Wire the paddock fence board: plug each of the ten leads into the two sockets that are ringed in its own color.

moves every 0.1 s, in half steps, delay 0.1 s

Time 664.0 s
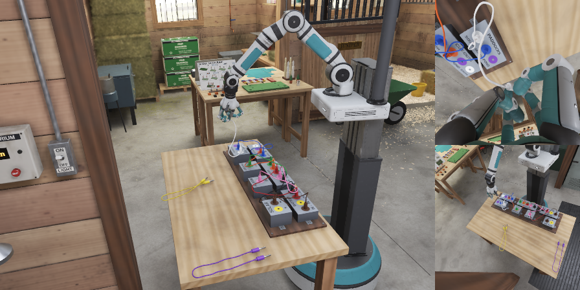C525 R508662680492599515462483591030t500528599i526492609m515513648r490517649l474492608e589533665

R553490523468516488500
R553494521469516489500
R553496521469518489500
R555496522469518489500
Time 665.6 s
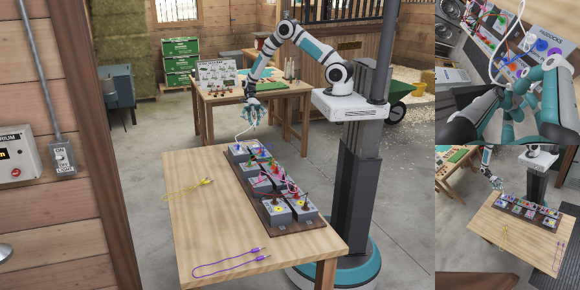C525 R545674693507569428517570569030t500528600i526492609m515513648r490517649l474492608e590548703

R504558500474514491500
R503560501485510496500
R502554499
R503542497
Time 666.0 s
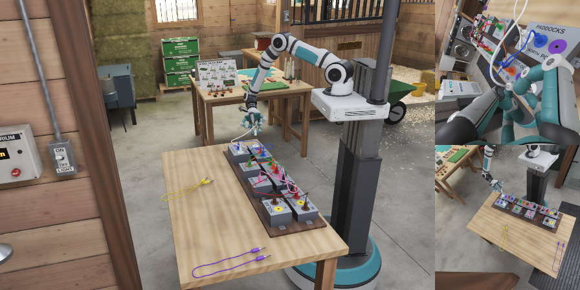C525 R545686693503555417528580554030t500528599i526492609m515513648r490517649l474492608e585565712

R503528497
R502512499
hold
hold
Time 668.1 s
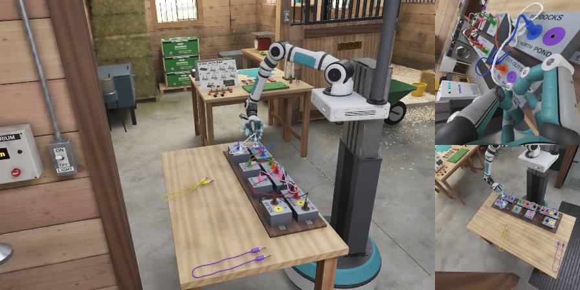C525 R545697693501552415526582551030t500528600i526492609m515513648r490517649l474492608e583575715

hold
Rm503505500r497505500
hold
Rm503505500r497505500
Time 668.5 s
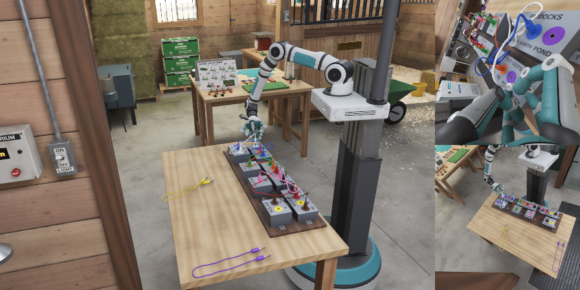C525 R545697693501552415526582551034t500528599i526492609m517516648r488520648l474492608e583575715

Rt500500501m503505500r496504499
Rm501506499r496504499
Rm501506499r495504499
Rm501506499r496504499
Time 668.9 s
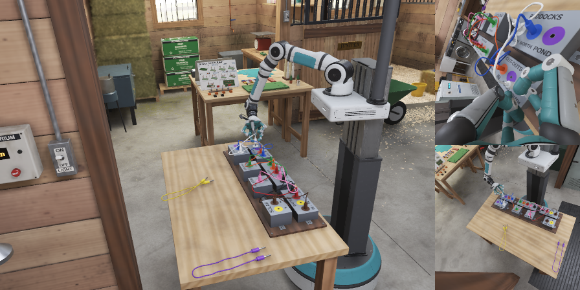C525 R545697693501552415526582551041t500528600i526492609m519522647r484524647l474492608e583575715

Rt500500499m502506499r496504499
hold
Rm501503500
hold
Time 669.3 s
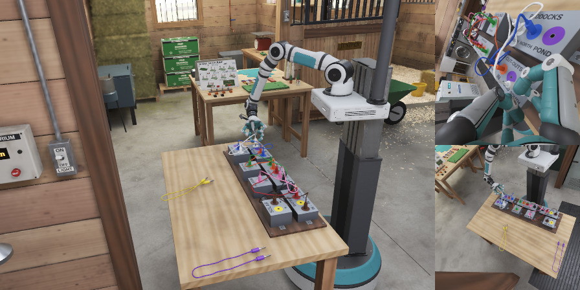C525 R545697693501552415526582551049t500528599i526492609m521527647r480528646l474492608e583575715

Rt500500501
R502496499502500499500
R501486497512496502500
R501474497521494504500
R501474497530492504500
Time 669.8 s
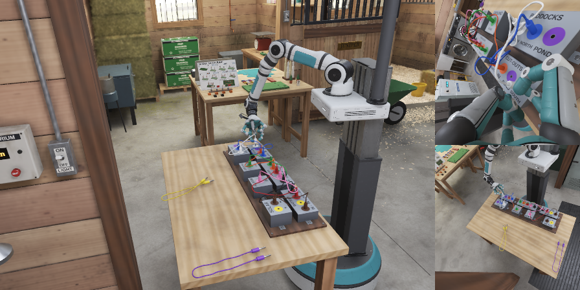C525 R545695693502559419524578558049t500528600i526492609m521528647r480528646l474492608e583569713

R502480495533490505500
R502484495534490507500
R503486497535492506500
R501486497535492505500
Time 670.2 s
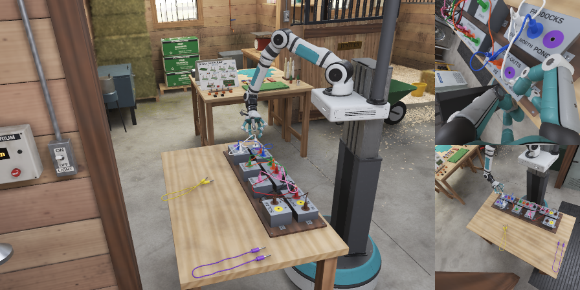C525 R545692693504576435517564575049t500528601i526492609m521528647r480528646l474492608e584558706

R500484496535490505500
R502486495535490505500
R503486497535492505500
R503486497533492505500
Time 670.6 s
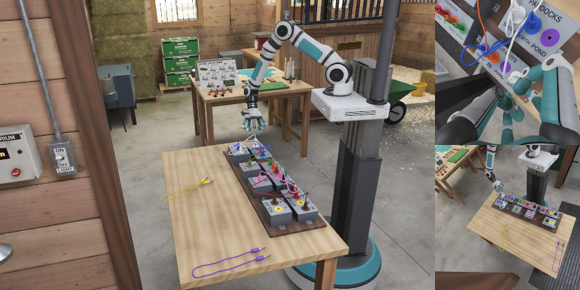C525 R545690693505590457510543590049t500528600i526492609m521528647r480528646l474492608e587546697

R503486497533490505500
R503488497535490505500
R503488497535492506500
R505488496535492506500
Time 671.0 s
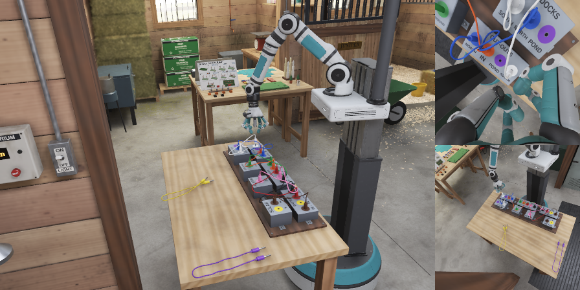C525 R545687693502599485501515599049t500528600i526492609m521528647r480528646l474492608e590536684

R505488496532492504500
R501492497519494503500
hold
hold
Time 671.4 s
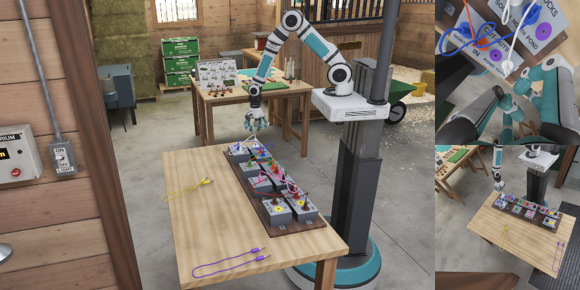C525 R546686693500600500497500600049t500528600i526492609m521528647r480528646l474492608e591533679

R503498503500500500500
R503498501
Rt500490522m497497500r502497500
Rt500478535
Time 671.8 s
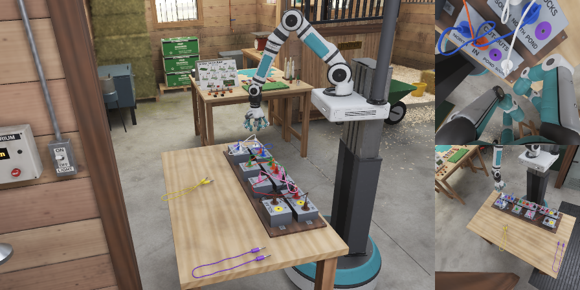C525 R546686693500600500497500600048t500527605i526492609m520527647r480528646l474492608e591533679

Rt500481526r502497500
Rt500482514
Rt500482509
Rt500480510
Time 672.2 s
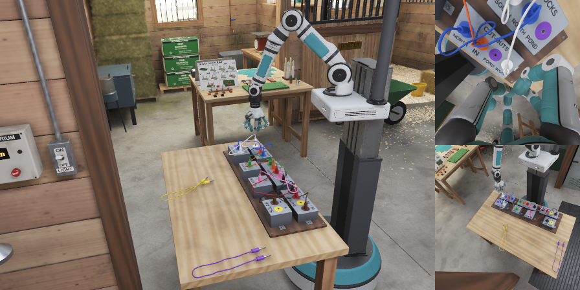C525 R546686693500600500497500600027t500503634i526492609m518525647r482525646l474492608e591533679

Rt500479510
Rt500478508
Rt500481505
hold
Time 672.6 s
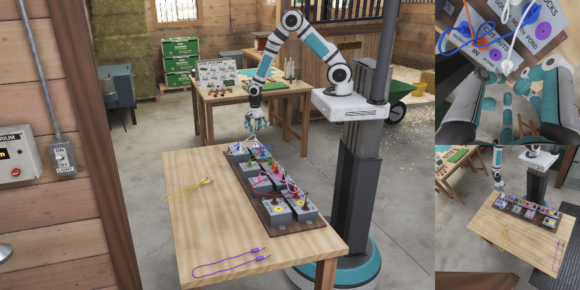C525 R546686693500600500497500600040t500477645i526492609m518525647r482525646l474492608e591533679

hold
hold
Rt500498501
hold
R503500503
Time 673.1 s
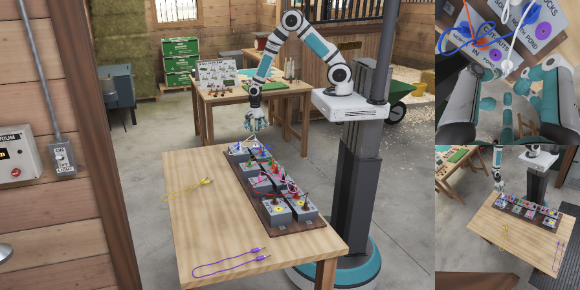C525 R546686693500600500497500600045t500470646i526492609m518525647r482525646l474492608e591533679

hold
hold
hold
R500522500
R503546501
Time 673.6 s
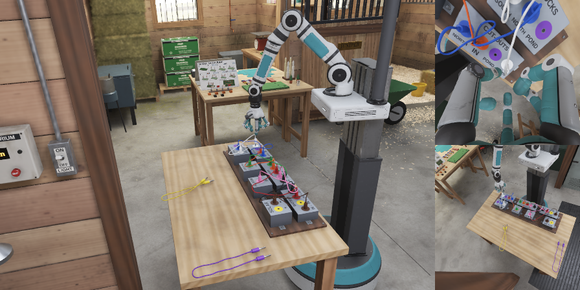C525 R546686694500600500497500600045t500469647i526492609m518525647r482525646l474492608e591533679

R503546501
R501530502
R503512501
R504502500
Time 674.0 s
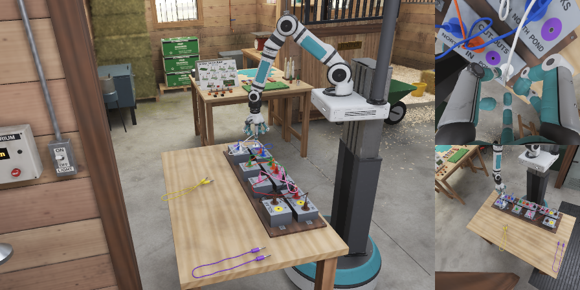C525 R546695694500600500497500600045t500469647i526492609m518525647r482525646l474492608e586539681

hold
hold
Rt500510500m495493501r505493501
Rt500512502
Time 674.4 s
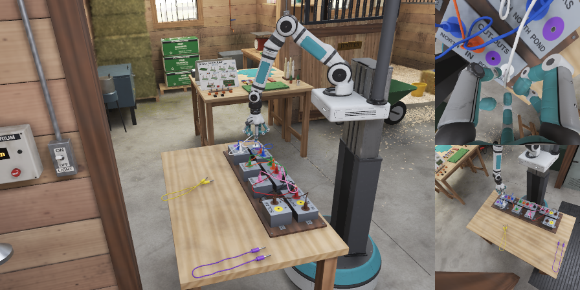C525 R546696694500600500497500600043t500471647i526492609m517524647r483524647l474492608e585540681

Rt500512502m495493501r505493501
Rt500514499m495493500r505493500
Rt500510498m495493500r505493500
Rm494492499r505492499
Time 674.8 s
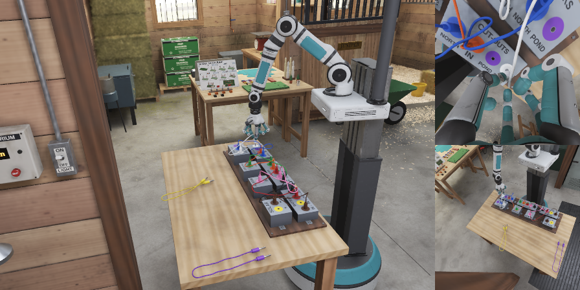C525 R546695694500600500497500600018t500488647i526492609m511515648r489516648l474492608e585540681

Rm493491497r506491498
Rt500502500m493490496r507490496
Rt500503500
hold
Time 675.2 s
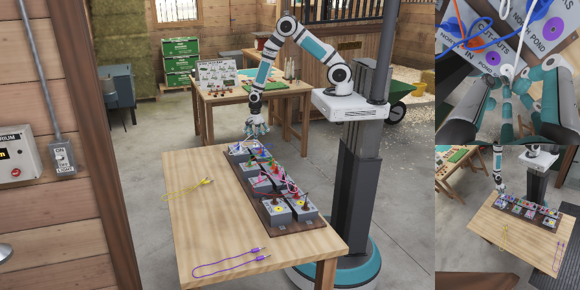C525 R546695694500600500497500600004t500489647i526492609m506507647r493507646l474492608e585540681

Rt500504499
Rt500503498
R500502500t500503497
R500506500t500503496
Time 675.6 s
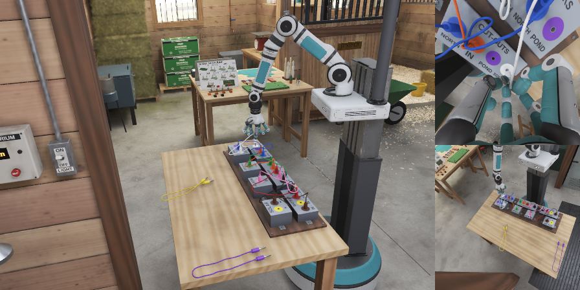C525 R546695694500600500497500600002t500490647i526492609m506507647r494505645l474492608e585540681

R501510502t500502496
R503516501m493493495
R503522501t500503498m490491492
R504528498t500504500m488489491
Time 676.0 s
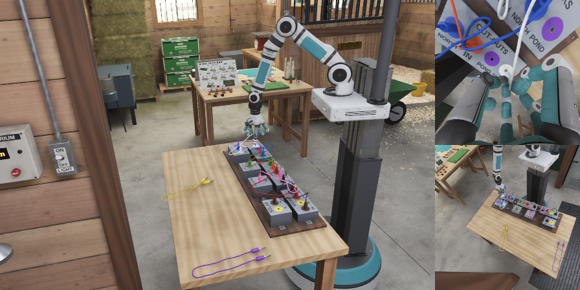C525 R545696694500600500497500600002t500489645i526492609m506506646r494504645l474492608e585540681

R506536498t500507500m487490491
R506544498t500512498m487491491
R506552499
R505558502
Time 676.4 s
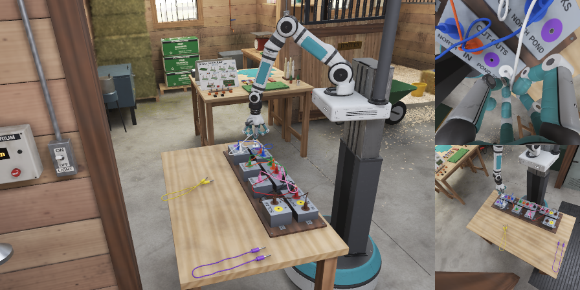C525 R545696693498600500497500600002t500494645i526492609m505510646r493506646l474492608e584541681

R505560502t500493502m495489496
R495504504500500500500t500488504m497488496r508494495
R495502504t500484505m500488497r512492493
Rt500487504m496488495r508497496
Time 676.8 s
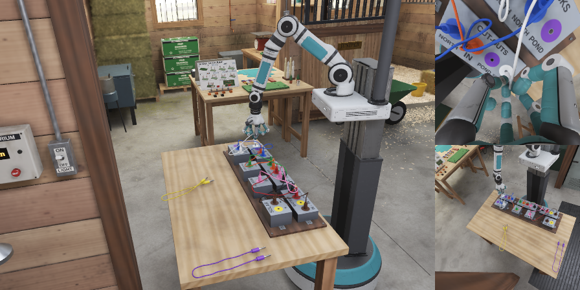C525 R545696694498600500497500600002t500486648i526492609m505505646r495503645l474492608e585540681

Rt500495502m497496498r506499498
Rt500504500m496501499r505500499
Rt500517496m496504499r503501499
Rt500504499m501510501r496508501
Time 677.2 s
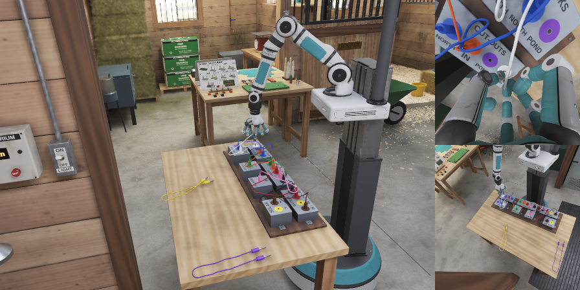C525 R544696694498600500497500600005t500480650i526492609m507500645r497504644l474492608e585540681

Rt500490497m501510501r495507501
Rt500490498m501510501r493506501
Rt500489497m502509500r493506500
Rt500488499m505508500r494507500
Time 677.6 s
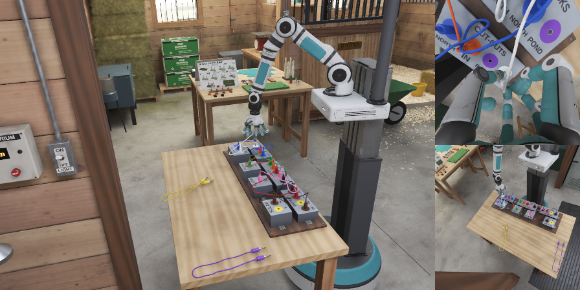C525 R544697694498600500497500600019t500475648i526492609m507511646r492511646l474492608e585541681

Rt500493500m506506500r495507500
Rt500497500m508508501r494510501
Rt500502500m507508501r494509502
hold
